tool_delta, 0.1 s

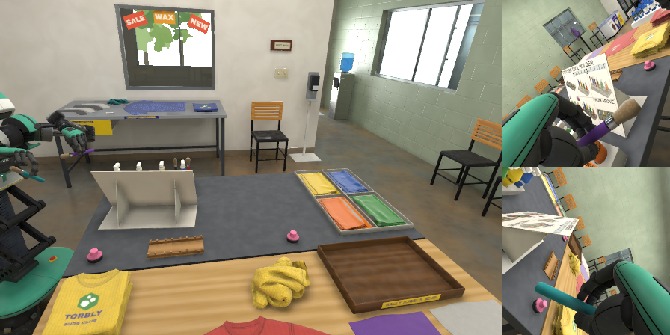R -839 521 1017, 47 78 -41, 88 -39 27, 11, tips 15 34 124, 23 61 125, 6 60 125, -10 42 56, -22 42 51. L -826 556 1340, 32 93 -18, -80 37 48, 10, tips 15 -36 124, 23 -60 125, 6 -61 125, -10 -43 56, -22 -41 51. Base. Camera 806, 2 41 91, 100 -4 0

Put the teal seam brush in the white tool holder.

R502502498500500500489t501511497i499494498m500495498r500500501l501499501 L497501500500500500490t501489497i499506498m500505498r500500500l500500500 B496516497
